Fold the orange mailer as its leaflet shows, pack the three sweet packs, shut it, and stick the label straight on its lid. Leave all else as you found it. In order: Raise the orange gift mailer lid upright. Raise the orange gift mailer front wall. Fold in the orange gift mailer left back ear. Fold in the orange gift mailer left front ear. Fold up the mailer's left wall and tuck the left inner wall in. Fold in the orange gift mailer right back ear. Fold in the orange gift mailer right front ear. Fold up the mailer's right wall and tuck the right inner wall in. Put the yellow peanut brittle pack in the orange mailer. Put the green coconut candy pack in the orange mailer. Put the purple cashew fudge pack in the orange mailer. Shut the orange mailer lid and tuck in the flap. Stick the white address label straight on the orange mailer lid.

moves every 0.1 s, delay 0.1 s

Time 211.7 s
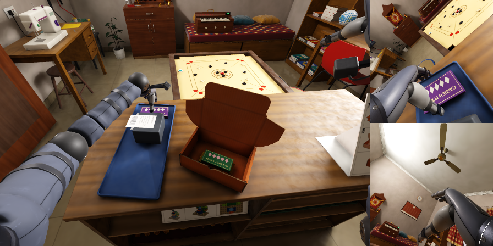C544 R581520358500526597500403526096t515488623i521604625m504607625r487607622l472604602e603600271 L461635415500600500500500400091t515506625i521400625m504400625r487400622l472401605e422592320 E514544

L500512500
L500504499
hold
Lt500497500i500504500m500504500r500504500l500504502
Lt500496500i500505500m500505500r500505500
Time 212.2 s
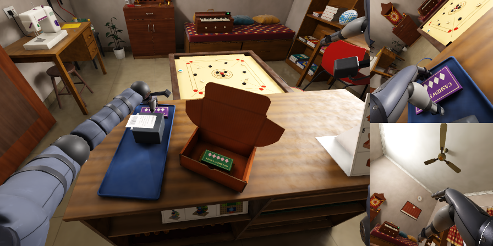C544 R581520358500526597500403526096t515488623i521604625m504607625r487607622l472604602e603600271 L461638415500600500500500400090t515506625i521401625m504400625r487400622l472401605e422593320 E514544

Lt500496500i500504500m500505500r500505500l500504502
Lt500497500i500504500m500505500r500505500l500504502
Lt500496500i500504500m500505500r500505500l500504502
Li500504500m500505500r500505500l500504501
Lt500497500i500504500m500505500r500505500l500504501
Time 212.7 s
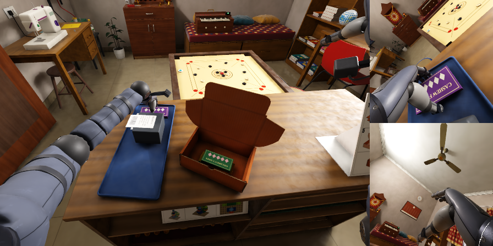C544 R581520358500526597500403526096t515488623i521604625m504607625r487607622l472604602e603600271 L461638415500600500500500400075t515499625i521408626m504409625r487409622l472409608e422593319 E514544

Lt500497500i500504500m500505500r500505500l500504500
Lt500501500i500504500m500499500r500505500
Lt500498500i500501500m501500500r501500500l499499499
Lt500492501i500502500m500502500r501500500l499497498
Lt500486500i500504500m500504499r500501500l499497498
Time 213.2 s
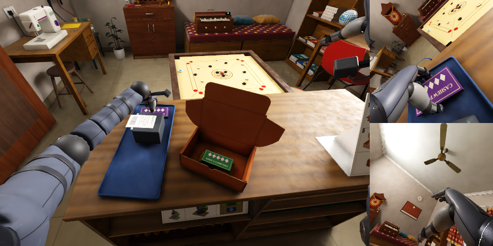C544 R581520358500526597500403526096t515488623i521604625m504607625r487607622l472604602e603600271 L461638415500600500500500400071t515498625i521412625m504412625r488412622l473417611e422593319 E514544

Lt500486500i500505500l499497498
Lt500487500i500506500m500504500l499497498
Li500507500m500505500l499498498
hold
Lt499488500
L500497500
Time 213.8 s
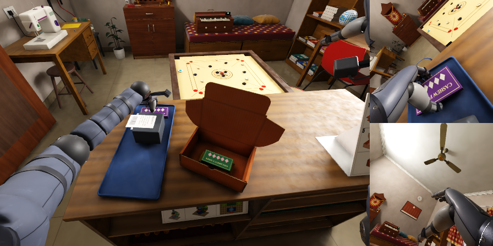C544 R581520358500526597500403526096t515488623i521604625m504607625r487607622l472604602e603600271 L461638415500600500500500400069t516497625i521412625m504412625r487412622l473416609e422593319 E514544

L500482500
L500465500
L500453499
L501449496500501500500
L506455485500503500500
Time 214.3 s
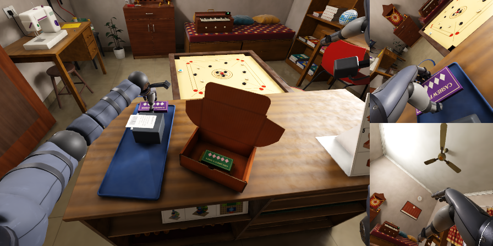C544 R581520358500526597500403526096t515488623i521604625m504607625r487607622l472604602e603600271 L461620415500600501500501400069t515497625i521412625m504412625r487412622l472416609e420587322 E514544

L511466471499506500500
L514481460499508501500e479502490
L517494453500509500500e477507486
L519500450500509500500e479509485
L519501450499509500500
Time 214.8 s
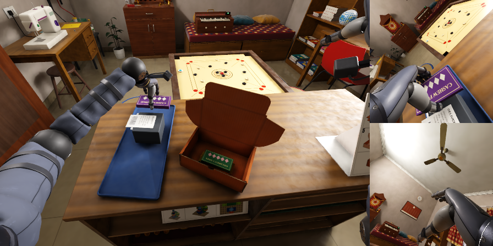C544 R581520358500526597500403526096t515488623i521604625m504607625r487607622l472604602e603600271 L468610396500600501487501401069t515497625i521412625m504412625r487412622l472416609e409588316 E514544

L519501450499510500500
L519501450499510500500
L522501452499509500500
L527502455499508500500
L535504462499507499500
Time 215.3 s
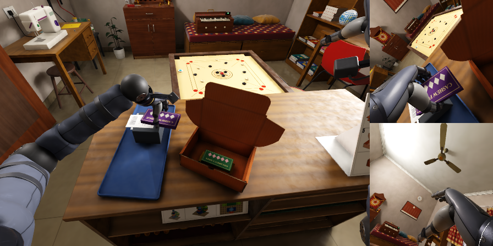C544 R581520358500526597500403526096t515488623i521604625m504607625r487607622l472604602e603600271 L479610369499600501470501404069t515497625i521412625m504412625r487412622l472416609e405593311 E514544

L542506470499506499500
L546506476499505500500
L548506478499505500500
L548506478499504500500
L547506479500504500500e538506509
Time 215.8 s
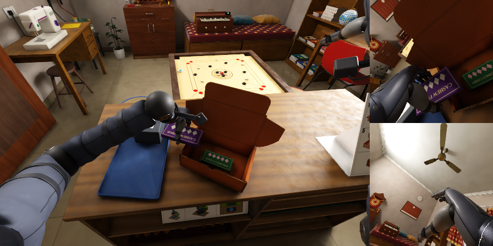C544 R581520358500526597500403526096t515488623i521604625m504607625r487607622l472604602e603600271 L505614353500600500460500408069t515497625i521412625m504412625r487412622l472416609e423599316 E514544

L547506479500504500500e538504508
L546506479500504500500
L539505483500503500500
L530503487500503499500
L516501492
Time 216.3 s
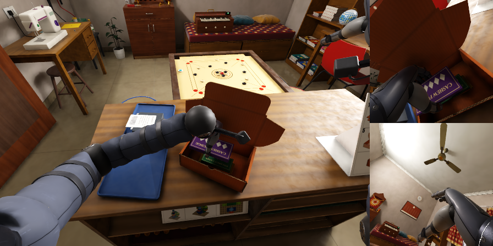C544 R581520358500526597500403526096t515488623i521604625m504607625r487607622l472604602e603600271 L526617343499600500455499411069t515497625i521412625m504412625r487412622l472416609e442601318 E514544

hold
L500500500500500500500
hold
L500501500
L501509500
